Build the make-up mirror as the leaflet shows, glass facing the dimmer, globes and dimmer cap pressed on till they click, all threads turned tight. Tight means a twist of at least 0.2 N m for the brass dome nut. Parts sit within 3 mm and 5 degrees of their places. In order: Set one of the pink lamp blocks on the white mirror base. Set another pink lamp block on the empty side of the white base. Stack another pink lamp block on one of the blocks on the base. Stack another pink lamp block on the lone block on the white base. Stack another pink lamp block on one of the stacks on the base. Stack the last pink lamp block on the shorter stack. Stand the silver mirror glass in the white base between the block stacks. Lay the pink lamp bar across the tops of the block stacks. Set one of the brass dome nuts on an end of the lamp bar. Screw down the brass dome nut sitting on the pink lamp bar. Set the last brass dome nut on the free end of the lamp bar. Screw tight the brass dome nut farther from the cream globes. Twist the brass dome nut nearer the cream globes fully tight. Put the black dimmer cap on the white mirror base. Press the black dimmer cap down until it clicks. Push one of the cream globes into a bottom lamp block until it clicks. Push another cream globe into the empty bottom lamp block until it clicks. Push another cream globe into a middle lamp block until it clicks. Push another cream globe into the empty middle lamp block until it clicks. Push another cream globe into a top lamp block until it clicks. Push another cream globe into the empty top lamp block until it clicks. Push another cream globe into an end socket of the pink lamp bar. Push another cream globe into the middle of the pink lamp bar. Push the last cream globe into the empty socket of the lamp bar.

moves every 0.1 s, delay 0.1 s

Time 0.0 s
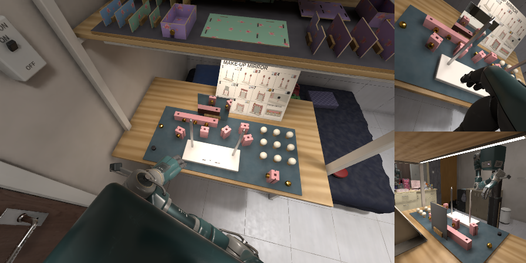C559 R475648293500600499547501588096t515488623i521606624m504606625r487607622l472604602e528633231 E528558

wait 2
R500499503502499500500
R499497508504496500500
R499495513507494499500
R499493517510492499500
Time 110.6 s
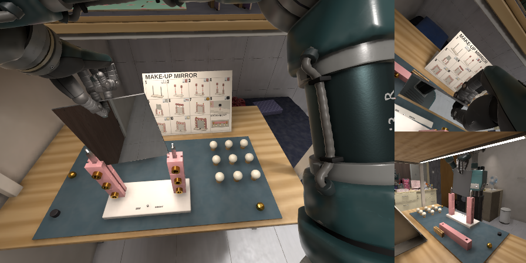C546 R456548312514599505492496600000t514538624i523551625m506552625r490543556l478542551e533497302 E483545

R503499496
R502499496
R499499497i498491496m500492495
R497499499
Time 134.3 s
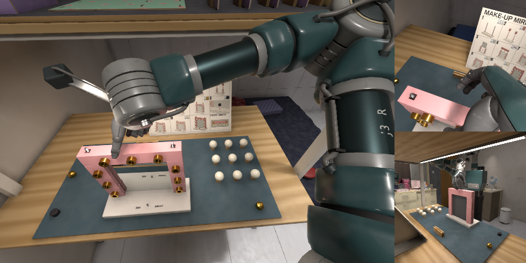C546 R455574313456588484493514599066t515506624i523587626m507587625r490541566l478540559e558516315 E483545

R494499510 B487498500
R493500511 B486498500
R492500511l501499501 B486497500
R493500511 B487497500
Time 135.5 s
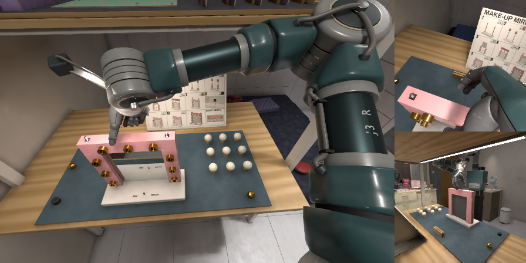C546 R450574322456588484493514599066t515506624i523587626m507587625r490540566l479539560e555519316 E483545

hold
hold
hold
R510489499501504499500t500504500i500498500m500496500
R524479500501509497500t500505500i500497500m500495500
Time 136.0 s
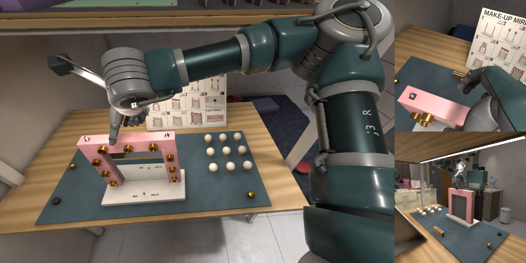C546 R450574322456588484493514599066t515506624i523587626m507587625r490540566l479539560e555519317 E483545

R542480499502515495500t500505500
R555490499502520493500t500505500i500496500m500496500
R560500498501523492500i500496500e528489484
R560508496500525491500i500496500e523491485
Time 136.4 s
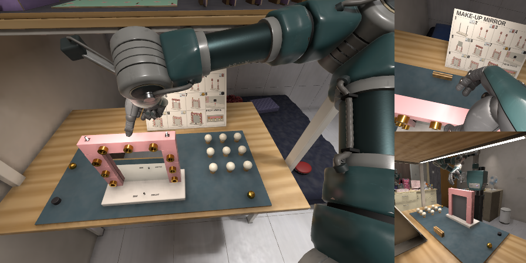C546 R466568323459591495513511599056t515511624i523584626m507582625r490540566l479539560e564514312 E483545

R558515492499528490500t500503500i500499500m500498500l500500499e517494489
R556522490498530490500t500511499i500496499m500494499r500500498l500500498e511498494
R552529487497531491500t499500500i500499500m499500500r499500500l500501500e505501498
R550534486496531491500m500501500r500500501e502505502
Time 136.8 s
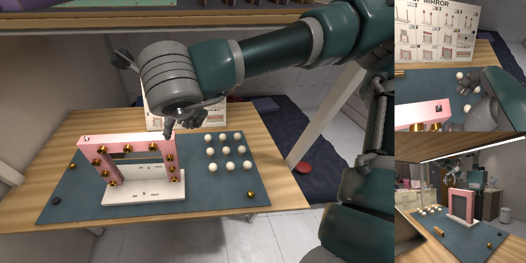C546 R494575321473596509556508583044t515519624i523579625m507577625r490540565l479539559e573511307 E483545

R548538487495532492500t500494500l500500501e502510506
R546541489494532493500t500497500e503515508
R545543491494531493500
R545543492494530494500
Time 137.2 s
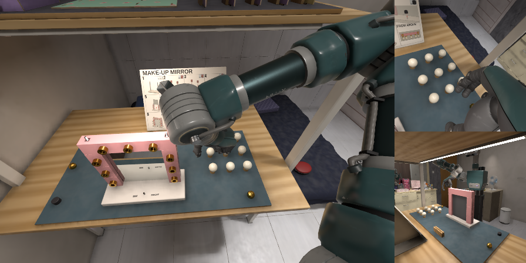C546 R512589318486598511584506554050t515514624i523580626m506579625r490540566l479539560e574515309 E483545

R546542492495530495500
R547541492495530496500
R547540491495529497500
R545540490495528499500e535528487
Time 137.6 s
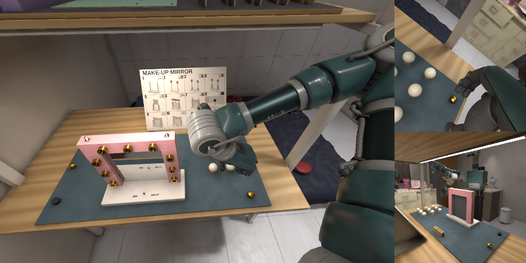C546 R535609314498600505600502507051t515514624i523580626m507579625r490540566l479539560e585530309 E483545

R539538490496523499500
R530535492497518499500e525528489
R518528494498511499500e518528493
R508521497499506500500
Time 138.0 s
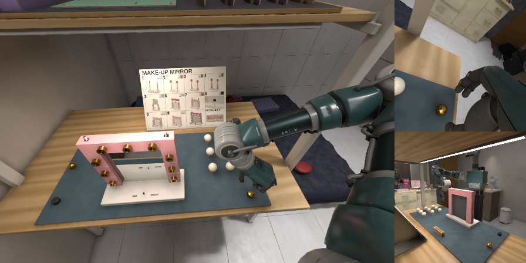C546 R550625311500600500597500476051t515514624i523580626m507579625r490540566l479539560e595541305 E483545

R502511499
R500504499
hold
hold
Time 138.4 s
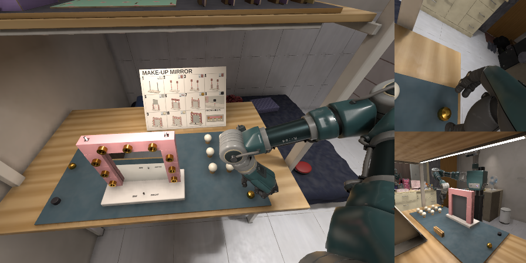C546 R552629310500600499596500473051t515514624i523580626m507579625r490540566l479539560e596543305 E483545

hold
hold
hold
R499499500
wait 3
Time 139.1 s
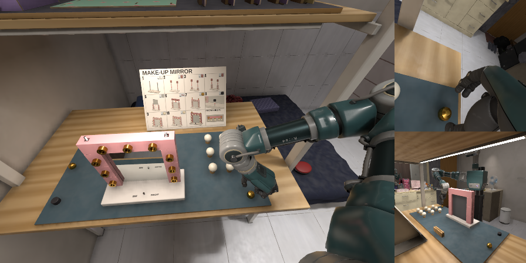C546 R552629311500600499596500473051t515514624i523580626m507579625r490540566l479539560e596543305 E483545

R498511498t500505500i500495499m500495500
R498522498e495514506
R498527499t500505500i500495500e496520506
R499523499t500504500i500496500m500496500e497517504
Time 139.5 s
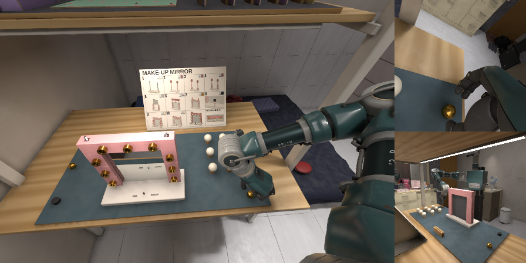C546 R551637311500600499596500473042t515518624i523575625m507575625r490540566l479539560e594548307 E483545

R500516498t500504500i500496500m500496500
R500508498t500504500i500495500m500496500
R499503499t500504500i500496500m500496500
Rt500504500i500496500m500496500
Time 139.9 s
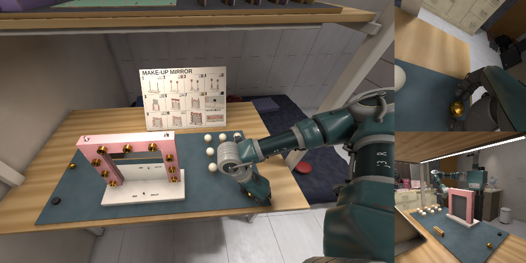C546 R551641310500600499596500473034t515522624i523570625m506571625r490540566l479539560e593551308 E483545

Rt500504500i500496500m500496500
Rt500504500i500496500m500496500
Rt500504500i500496500m500496500
Rt500504500i500496500m500496500
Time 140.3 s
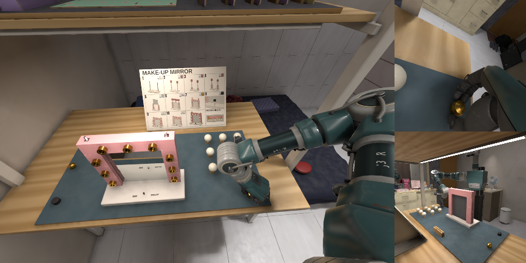C546 R551641310500600499596500473024t515526624i523566625m506566625r490540566l479539560e593551308 E483545

Rt500502500i500496500m500498500
Rt500499500i500496500m500501500
Ri500495500
R500498499t500509498i500498499m500496499r500500499l500500499
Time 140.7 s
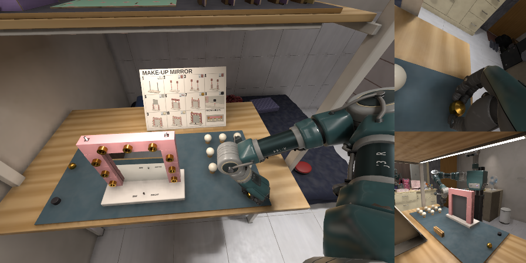C546 R551641310500600499596500473022t515526625i524561626m507566625r490540566l479539560e593551308 E483545

R499489499500499500500t501518495i499495498m499492497r500500497l501500497
R495478500500495500500t501515496i499498498m500494498
R484464505500484500500t501514496i499495498m499492497r500500497
R473454509499472501500t501515496i499494498m500491497r500500497l501500497
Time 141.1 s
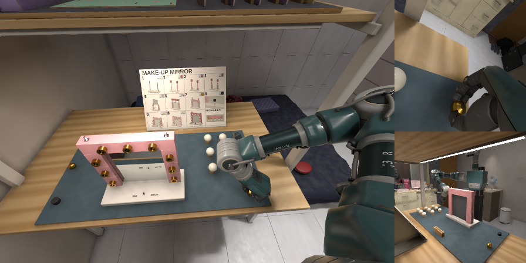C546 R550635311499600499598500479018t515530624i523561625m506565625r490540564l479539557e594549308 E483545

R466453511498464501500t501517495i499492498m499490496e484471507
R464458512497461500500t502519494m500489496r500500497e479467508
R463462512497460500500t502520493i499491497r500500497l500500498e479467505
R463463512498461500500l500500498
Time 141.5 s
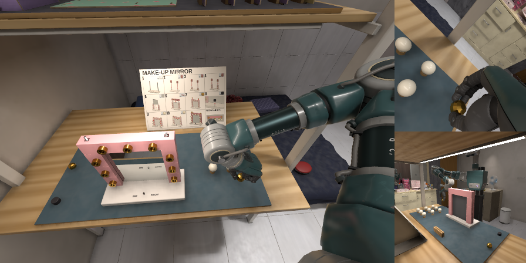C546 R536617316500600495595502530017t515530624i524561625m506564625r491540561l480539555e587538311 E483545

R463463511498461500500r500501497
R464462510498460500500i498492497m499489495l500501498
R465461509499460499500
R466461507500460499500e502481491
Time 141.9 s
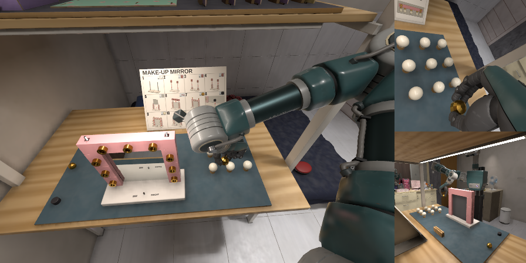C546 R521601321503600493563504577017t516531624i524561625m506564625r491541558l479540552e581527310 E483545

R467461506501461500500t501519494r499501499l500501499e507484488
R469461504501461501500e514492487
R470462502501460502500e518501489
R471464502502460502500r500502499l500501500
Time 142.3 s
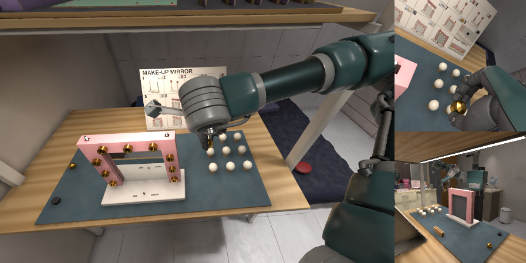C546 R506583324506600497504503600017t515530624i523561625m506564625r490541556l479541551e584520305 E483545

R471468501502460503500
R469473500501460503500
R468478500499460503500
R467484500499461502500
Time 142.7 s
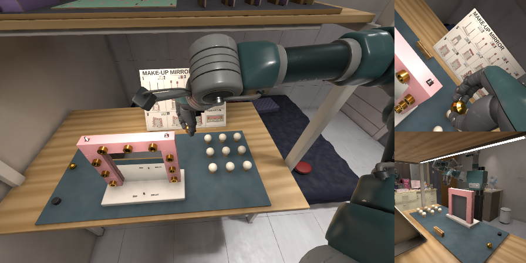C546 R495572324503600501454500589017t515530624i523561625m506564625r490543556l478542551e588522304 E483545

R469491499499465502500e496507506
R473497498499470501500
R480504498499478501500
R487509499499486501500
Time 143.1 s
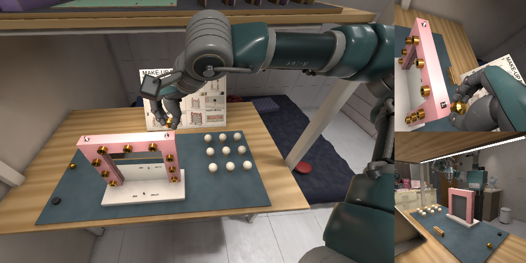C546 R482569324500600501417500555017t515530624i523561625m506564625r490543556l478542551e585525307 E483545

R494508499499493500500
R498504499
R499501498
hold
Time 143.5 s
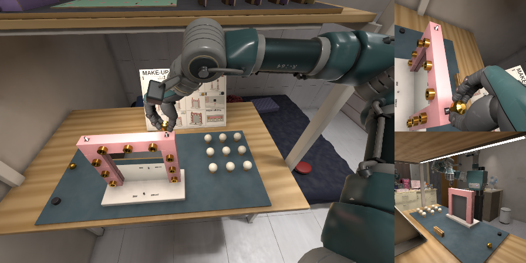C546 R481571324500600500413500550017t515530624i523561625m506564625r490543556l478542551e584527308 E483545

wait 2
R499502497500501501500
R499505496500502501500
R499506496
R499505497
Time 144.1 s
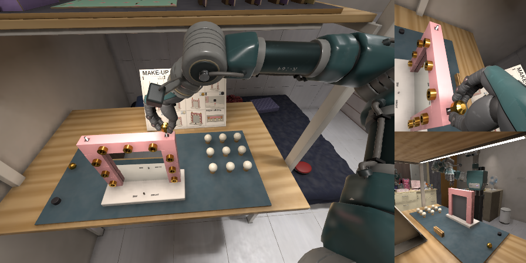C546 R481573324499600500414500552017t515530624i523561625m506564625r490543556l478542551e585527308 E483545

R499505498
R499505498
hold
hold
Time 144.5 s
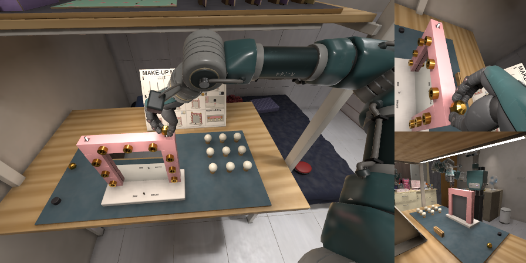C546 R481575323499600500414500552017t515530624i523561625m506564625r490543556l478542551e585528309 E483545

hold
hold
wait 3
R500502498
R500503498t500519494
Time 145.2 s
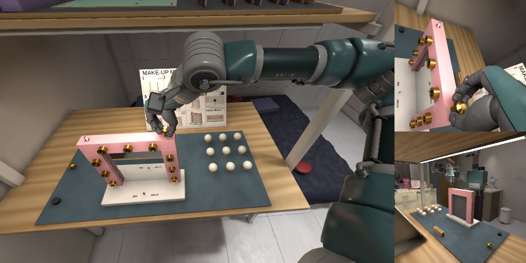C546 R481575323499600500414499552017t515531624i523561625m506564625r490543556l478542551e585528309 E483545

R500503498
hold
hold
R500500498500514500500
R500500498500529499500e487483501
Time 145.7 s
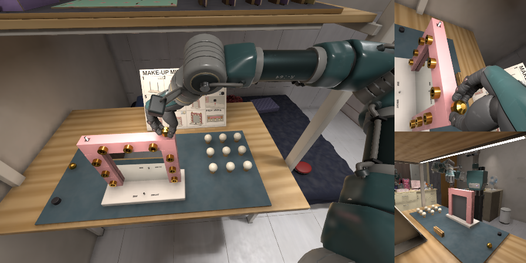C546 R481576323499600500415499553017t515531624i523561625m506564625r490543556l478542551e584528309 E483545

R499500499500542499500
R499500499499550500500e463470505
R499500500500553500500
R499500500500554499500t502517494m500487495e447470504
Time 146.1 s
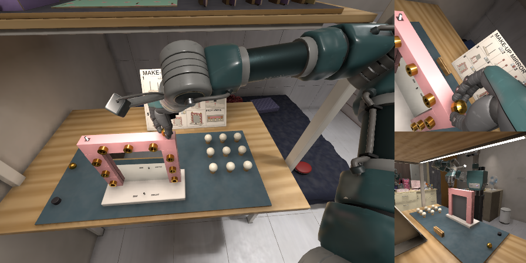C546 R481576323499600499453500588017t514531624i523561625m506565625r490543556l478542551e576519310 E483545

R499500500500554499500
R500500501500554499500
R500500501500553499500e451485499
R500500500500552499500e453477489
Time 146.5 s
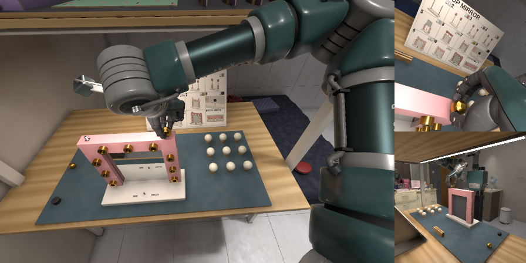C546 R481576324499600499528501596017t514531624i523561624m507564625r490543556l478542551e554509311 E483545

R501500500500553500500t502519494m499489496e456475483
R501500500500553500500
R502500500500553500500e472501498
R503500500500551500500
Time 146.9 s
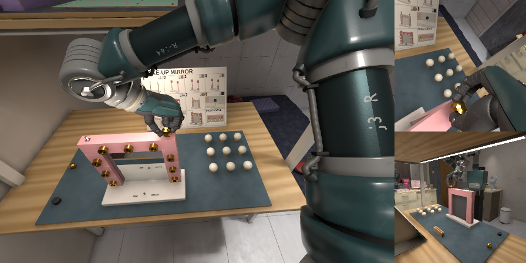C546 R481576325500600500587500549017t514530624i523560624m506564625r490543556l478542551e537502307 E483545

R503499500500544500500
R503500499500534500500t503520493
R502500499500519501500
hold
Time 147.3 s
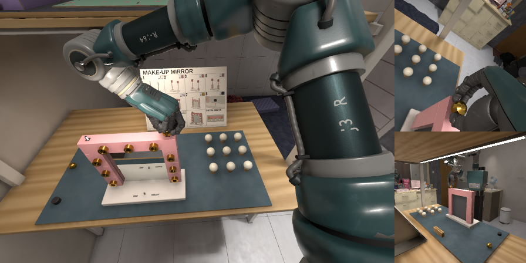C546 R482576325500600500599500488017t514530624i523559624m506563624r490543556l478542551e531504307 E483545

R501500499500501500500
hold
hold
Rt502516496i499496499m500493497
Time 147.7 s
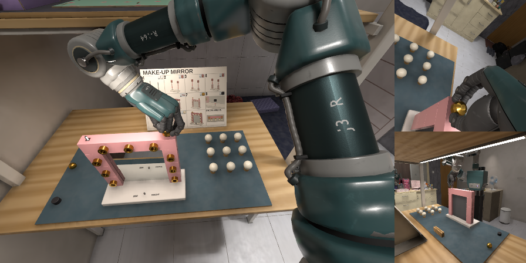C546 R482576325500600500598500481017t514529624i523559624m506563624r490543556l478542551e531504308 E483545

R501499499500498501500t501505499i500499500m500497499
R499493497500487501500t500499500i500501500m500501500e501493495
R498487494500473500500t500499500i500501500
R497488494501460500500t499499500i500502500m500502500
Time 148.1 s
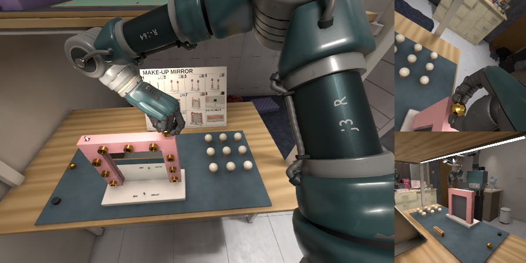C546 R482574325499600499600500492021t515527625i523561625m506565625r490543556l478542551e531503307 E483545

R498495495501452500500t499498500i500502500m500502500
R499500498500448500500t500496500i500506500m500505500r500499501l500499501e521487490
R500500498500447500500i500507500r500499502e527485488
R500499497500447500500t501498500i500507501r500498506l501498505
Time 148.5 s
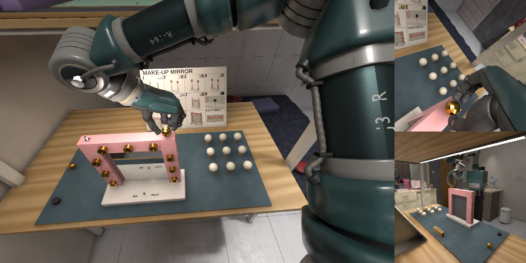C546 R482572324500600499576501565028t514524624i523566624m506568625r490542557l478541552e540497303 E483545

R500500497500447500500m500502501r500499504l501499504
R501500499500447500500l501498504
R501500499500448500500r500498503l500499504
R501499498501448500500r500498503
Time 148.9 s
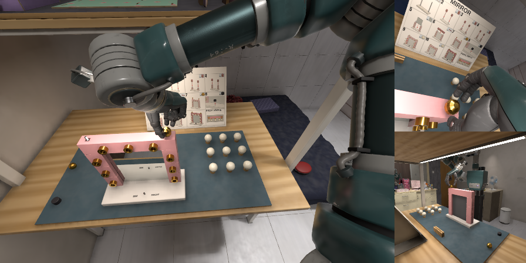C546 R482572324500600499509501600032t515523624i523570625m506570626r490541561l479539557e560502305 E483545

R500500498501447500500r500499503
R500502499500447500500r500500502
R500505500500449500500l500500501e544536499
R499508500500456500500r500501501
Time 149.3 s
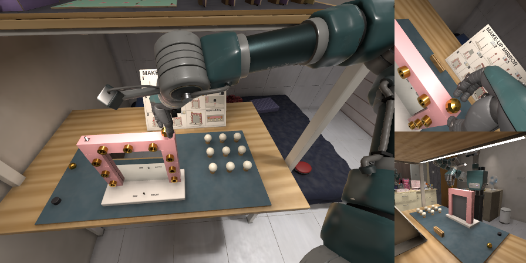C546 R482573324500600500445500583032t515523624i523570625m506570626r490539565l478539559e576513306 E483545

R498509500500466500500r500501501
R498506500500481500500
R499502500500493501500
hold
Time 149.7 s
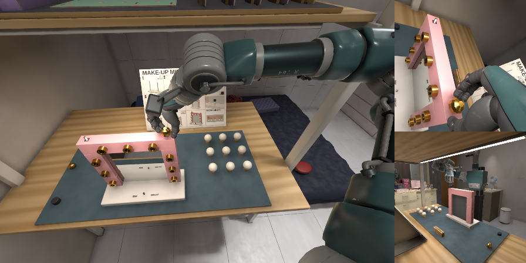C546 R481576324500600500416499554032t515523624i523570626m506570626r490540566l478539560e585523306 E483545

hold
R500499498499502499500t500503500i500497500m500497500
R500499499499504499500t500505500i500495500m500494500
R499499499500504500500t500505500i500495500
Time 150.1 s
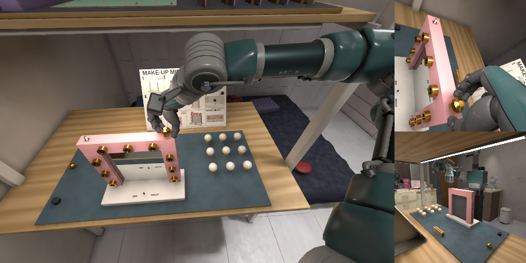C546 R482575324500600499417500556029t515525624i523569626m506569626r490540566l478539560e585523306 E483545

R499500498500505500500t500505500i500499500m500494500
R500500497500516500500t500504500m500498500
R501500497500530500500t500504500m500499499e485481499
R500500496500542499500t501508497i500493498m500494497r500500499l501501499
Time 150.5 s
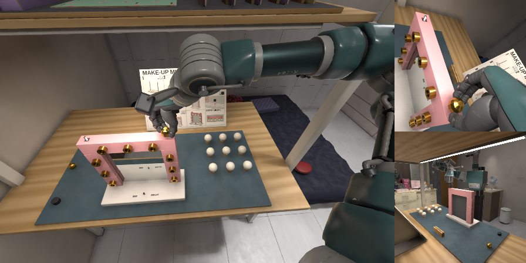C546 R482575324499600499433500574022t515530624i524568626m506566626r490540566l478539560e582519306 E483545

R499500496500550499500t502518494i499487497m499488495r500500497l501501498e457466502
R498500497500556499500t503525490i498482495m499483493l501501497e446465501
R498499498500559500500r500500497
R497499498500560499500m500486494r500500497l500500498e437476499
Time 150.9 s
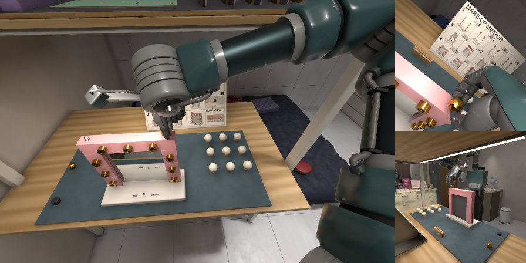C546 R482576323500600499493501600017t515533624i525566626m506563625r490540563l479540557e567508306 E483545

R497499499500560499500t503525490m500487495l500500498
R497499499500561499500m500488495r500500497l500500498
R498499500500561499500l501501498e453498500
R498499501500560499500t505524491i497487496m500489495r499500497l500501498
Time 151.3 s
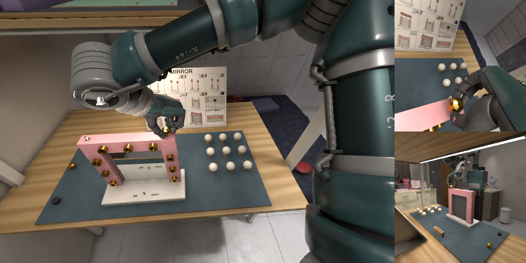C546 R482576324500600499579501561016t513532624i525564625m506562625r491540560l479540554e539501306 E483545

R499499501500560500500t505523491l500501498
R501499501500553500500t506522492i497488496m500490496r500501498l500500498e482507504
R502499501500543500500t506521492i498489496m500491496l500501498
R502499501500526500500i498490497r500501499
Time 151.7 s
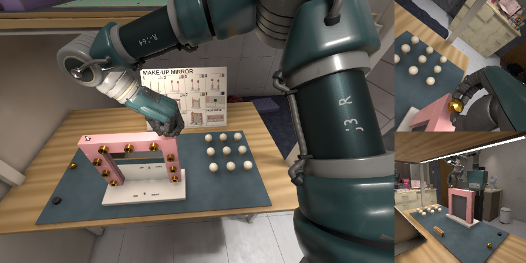C546 R482576324500600500600500491017t513531624i524564625m506562625r490541557l479541552e531503307 E483545

R502499500499511500500t506521493r499501499
Rt506524491r499501499
Rt506525490i498489496m500491496r500501499
hold
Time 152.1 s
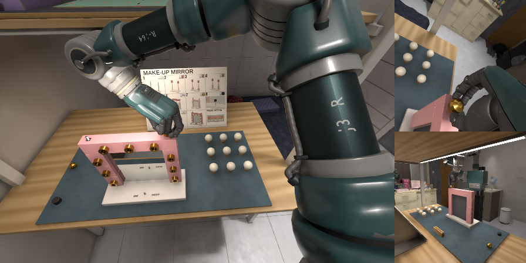C546 R482576324500600499598500482017t513530624i524564625m506562625r490542556l478542551e531504308 E483545

Rt505521493i499490497m500492497r500501500
Rt502509498i499496499m500497499
R502498501t500499500i500501500m500501500r499500500
R501494501500490500500t500499500r500499500
R499488500500477501500t501499500i500502500m500502500
R498489497500463501500t501500499i500503500m500502499e509491493
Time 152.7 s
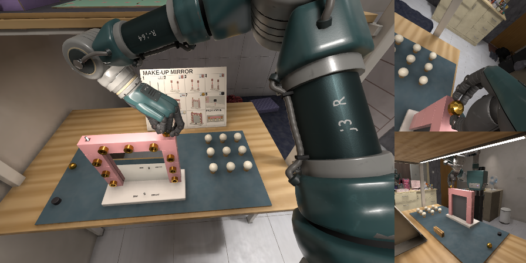C546 R482574324500600500600500497022t513527624i524565625m506564625r490542556l478542551e531503306 E483545

R499495496500453500500t501497500i500505500m500505500e515492494
R499499497500449500500t501496500i500505500m500506500r500498503l500499501e519487490
R499500498500448500500r500499506l501498505e525486490
R500500498500447500500t501498500l500499504
